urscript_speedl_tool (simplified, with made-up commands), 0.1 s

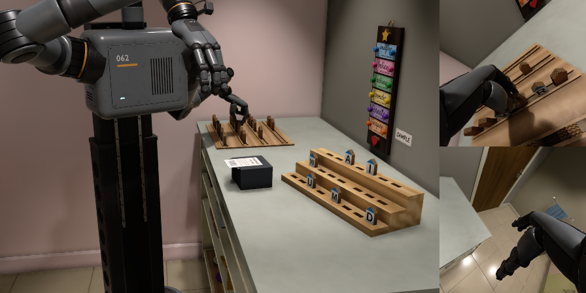R -33 160 947, 0 100 0, 52 0 -85, 96, tips 17 -13 122, 29 106 123, 6 107 125, -18 107 121. L 84 508 1948, 0 100 0, -99 0 -17, 7, tips 16 -35 123, 24 -58 125, 6 -58 124, -13 -40 62. Base. Camera 1400, 0 30 95, 100 1 0

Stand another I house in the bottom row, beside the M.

right: speedl(in_tool([0.000, 0.000, 0.000, 0.00, 0.00, 0.00]), a=5)
right: rq_move(0)
right: set_thumb([0.000, 0.000, 0.000])
right: set_index([0.000, 0.000, 0.000])
right: set_middle([0.000, 0.000, 0.000])
right: set_ring([0.000, 0.000, 0.000])
left: speedl(in_tool([0.069, -0.037, -0.167, -0.01, -0.01, 0.49]), a=5)
left: rq_move(255)
left: set_thumb([0.000, 0.000, 0.000])
left: set_index([0.000, 0.000, 0.000])
left: set_middle([0.000, 0.000, 0.000])
left: set_ring([0.000, -0.002, -0.017])
set_base([0.000, 0.000, 0.00])
